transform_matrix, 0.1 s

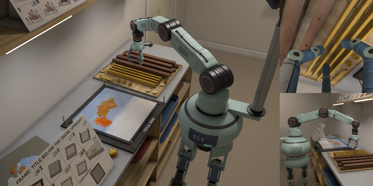R -396 -580 112, 0 0 -100, 100 -7 0, 48, tips 0 -14 146, 35 20 146, -36 20 147. Base. Camera 1201 148 1110, -74 -33 -59, -41 91 1
matrix: 0.068 0.998 0.003 -0.396 0.998 -0.068 -0.002 -0.580 -0.002 0.004 -1.000 0.112; gripper: 0.048; thumb: 0.000 -0.014 0.146; index: 0.035 0.020 0.146; middle: -0.036 0.020 0.147
base: 0.000 0.000 0.000

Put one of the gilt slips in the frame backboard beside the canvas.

matrix: 0.068 0.998 0.003 -0.395 0.998 -0.068 -0.002 -0.580 -0.002 0.004 -1.000 0.098; thumb: 0.000 -0.013 0.146; index: 0.036 0.021 0.146; middle: -0.035 0.020 0.147
